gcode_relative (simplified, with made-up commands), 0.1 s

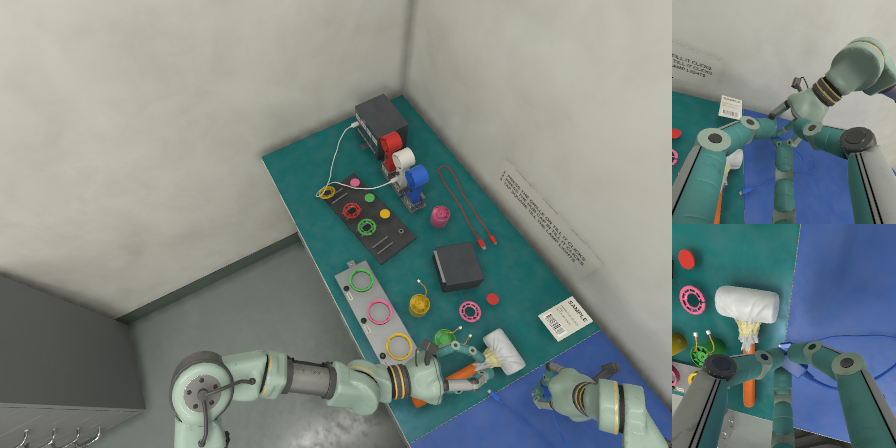R 622 -253 175, 18 12 -98, -89 -41 -21, 10, tips 0 -8 144, 13 5 146, -15 7 146. L 575 -81 326, 50 -86 -15, -39 -37 85, 20, tips 0 18 147, 15 -9 146, -16 -9 146. Base. Camera 414 86 1116, 40 24 -88, 38 -92 -8

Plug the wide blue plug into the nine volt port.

T1 G91 G1 X2.2 Y-0.5 Z14.2 A1.6 B-1.1 C-6.1 S0.0
T1 M100 (thumb) 0.0 -0.9 0.9
T2 G91 G1 X-2.9 Y-8.1 Z4.1 A-1.5 B0.3 C1.0 S20.2
